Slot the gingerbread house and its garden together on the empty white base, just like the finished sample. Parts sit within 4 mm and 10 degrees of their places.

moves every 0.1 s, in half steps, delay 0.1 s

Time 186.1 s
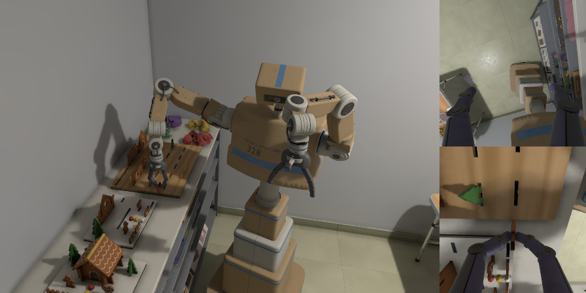C531 R427755574501600494598498482001t500491646i500509646e433649623 L561674476500600500411500546126t500575646i500426647e602613519

R488506416494498502500
R492510440
R497510466
R500504484
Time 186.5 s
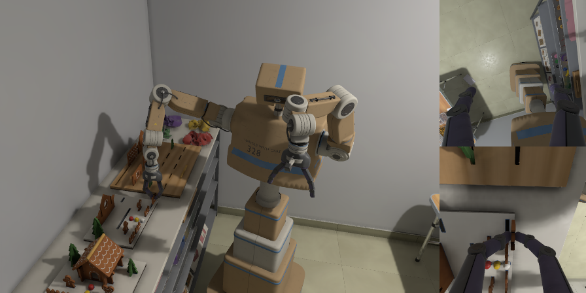C531 R425758558500600492598498482001t500491646i500509646e433650605 L561674476500600500411500546126t500575646i500426647e602613519

R501498496498500501500
hold
hold
hold
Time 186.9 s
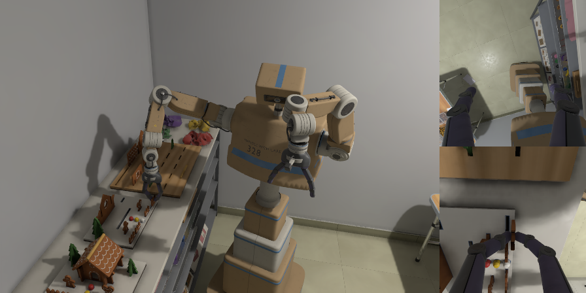C531 R424759557500600491598498482001t500491646i500509646e433650603 L561674476500600500411500546126t500575646i500426647e602613519

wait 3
R495498503
R487502506501500502500
R487504506
R493506504
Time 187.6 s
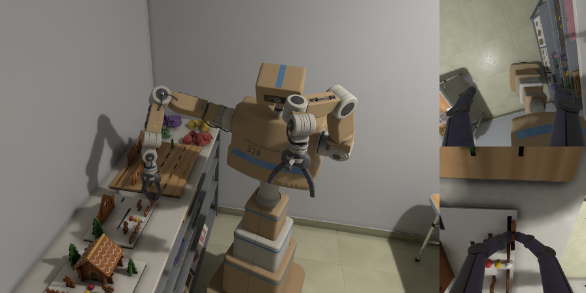C531 R423759557500600491598498482001t500491646i500509646e432651603 L561674476500600500411500546126t500575646i500426647e602613519

R499506502
R501504502
R502504501
R502504501
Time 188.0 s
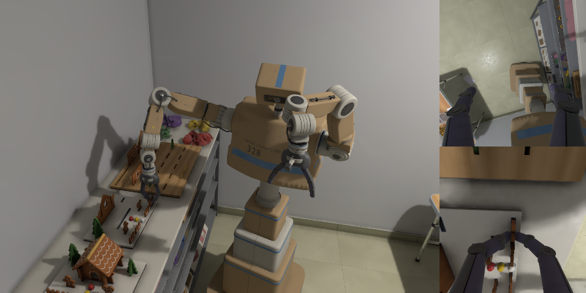C531 R421761558500600491598499482001t500491646i500509646e432652603 L561674476500600500411500546126t500575646i500426647e602613519

R503502503
R503500505
R503500503506500500500
R501502498512500499500
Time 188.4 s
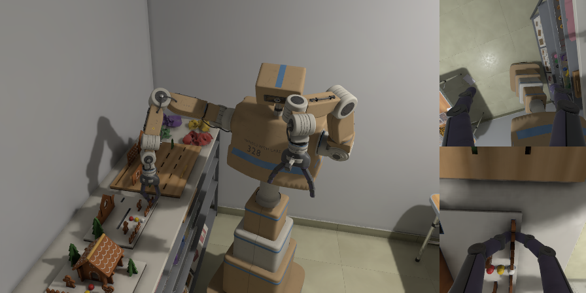C531 R421763558500600492598499482001t500491646i500509646e432653603 L561674476500600500411500546126t500575646i500426647e602613519

R503504495512500497500
R503504495508500498500
hold
hold
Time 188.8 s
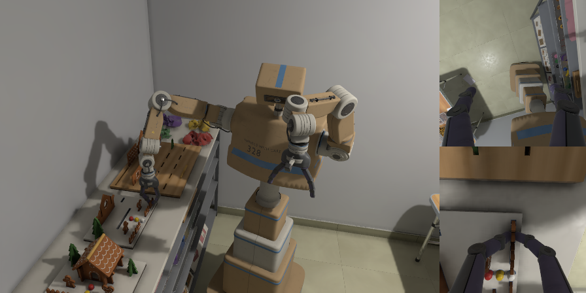C531 R421764557501600499598499482001t500491646i500509646e433653596 L561674476500600500411500546126t500575646i500426647e602613519

hold
hold
Rt500508496i500489495
Rt500503499i500496499
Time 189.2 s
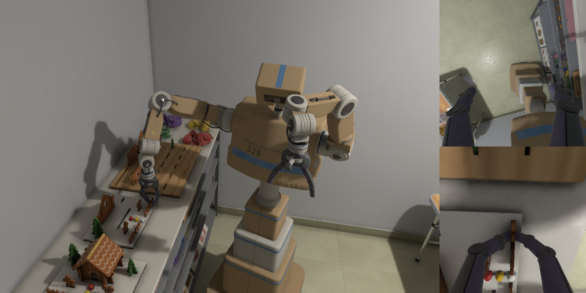C531 R421764558501600500598499482001t500491646i500509646e433653595 L561674476500600500411500546126t500575646i500426647e602613519

Rt500499500i500501500
Rt500497500i500503500
Rt500495500i500505500
Rt500491500i500508500
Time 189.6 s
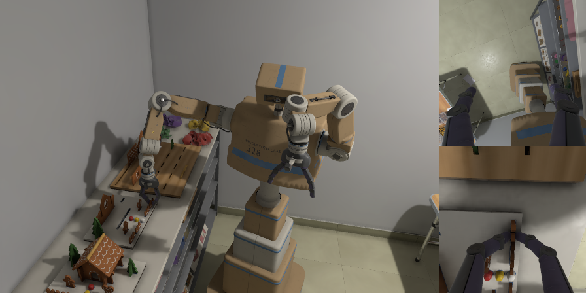C531 R421764557501600500598499482006t500489646i500512647e433653595 L561674476500600500411500546126t500575646i500426647e602613519

Ri500506500
Rt500496500
hold
hold
R502492501
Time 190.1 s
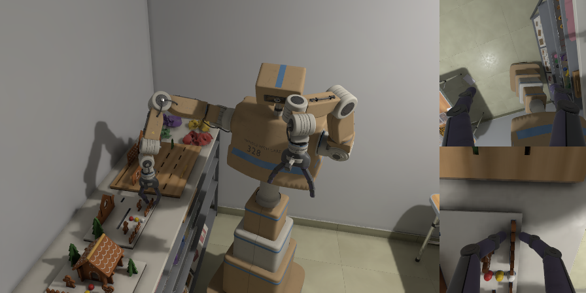C531 R421764557501600500598499482020t500481646i500518646e433653595 L561674476500600500411500546126t500575646i500426647e602613519

R502478501
R503462503
R500448515
R494442531
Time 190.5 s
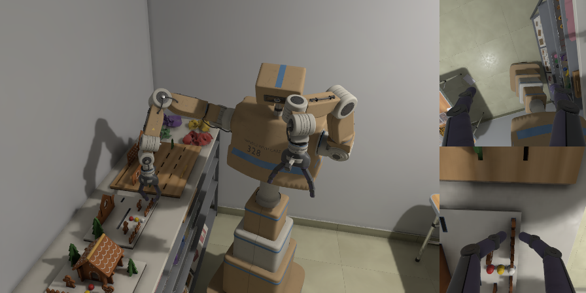C531 R421759558501600499598499482020t500482646i500518646e434651597 L561674476500600500411500546126t500575646i500426647e602613519

R486448557
R478456582502500501500
R476466597
R476472604
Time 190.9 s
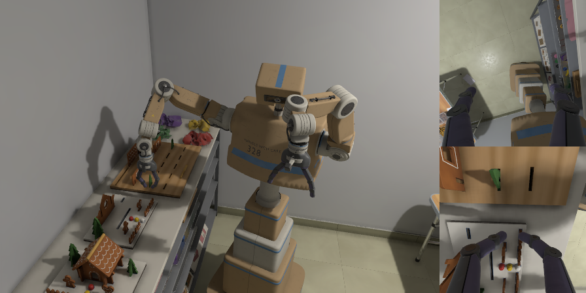C531 R417749572501600499598499482020t500482646i500518646e434645611 L561674476500600500411500546126t500575646i500426647e602613519

R476476604
R472478607
R474480604
R475480608e528482551
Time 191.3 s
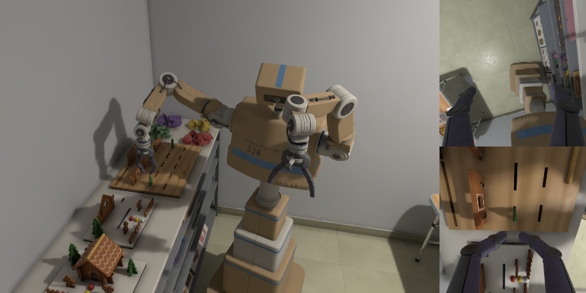C531 R410744595501600499598499482020t500482646i500518646e437645632 L561674476500600500411500546126t500575646i500426647e602613519

R475480608
R474480606
R474480604
R472478607502498501500
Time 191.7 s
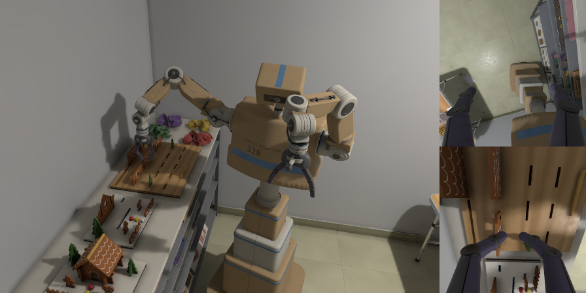C531 R404741618501600499598499482020t500482646i500518646e444641643 L561674476500600500411500546126t500575646i500426647e602613519

R474478606
R474480606
R474480604
R475480602
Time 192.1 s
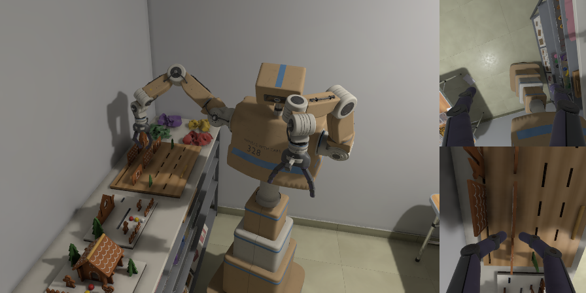C531 R397737641501600500599499483020t500482646i500518646e448639647 L561674476500600500411500546126t500575646i500426647e602613519

R474480606
R476482604
R474482604501500502500
R475484602
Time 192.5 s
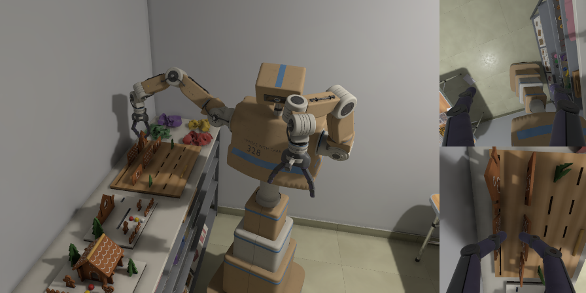C531 R391733664501600499599499483020t500482646i500518646e446642648 L561674476500600500411500546126t500575646i500426647e602613519

R477488599
R479494586
R484502564
R490506542
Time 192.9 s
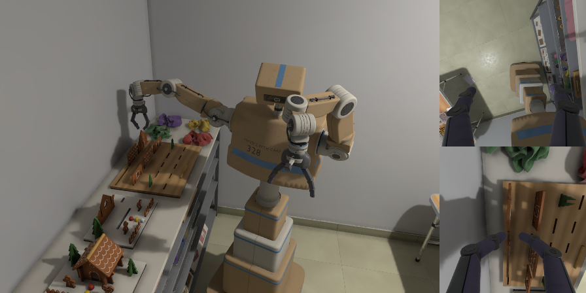C531 R385732684501600499599499483020t500482646i500518646e440656649 L561674476500600500411500546126t500575646i500426647e602613519

R497504519
hold
hold
hold
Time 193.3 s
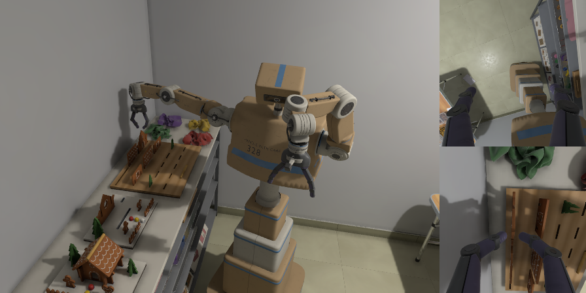C531 R384733688500600500599500483020t500482646i500518646e438665650 L561674476500600500411500546126t500575646i500426647e602613519

hold
hold
R506498500
R508498498
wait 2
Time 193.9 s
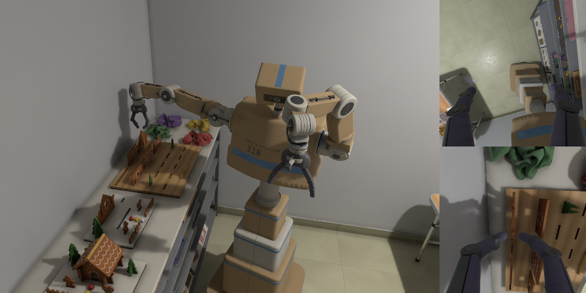C531 R384733688500600500599500483020t500482646i500518646e438664650 L561674476500600500411500546126t500575646i500426647e602613519

hold
R504510499
R503526497501498502500
R504536499
